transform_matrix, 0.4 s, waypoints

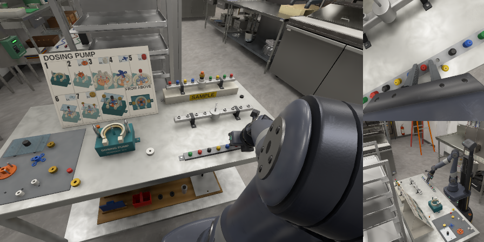R 372 -183 28, 49 -11 -87, -23 -97 0, 28. Base. Camera 20 134 543, 71 -17 -69, -23 -97 0
matrix: 0.842 -0.231 0.487 0.372 -0.201 -0.973 -0.113 -0.183 0.500 -0.002 -0.866 0.028; gripper: 0.028
base: 0.000 0.000 0.000

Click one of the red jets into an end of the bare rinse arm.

matrix: 0.842 -0.230 0.488 0.372 -0.200 -0.973 -0.114 -0.183 0.501 -0.002 -0.866 0.028; gripper: 0.000
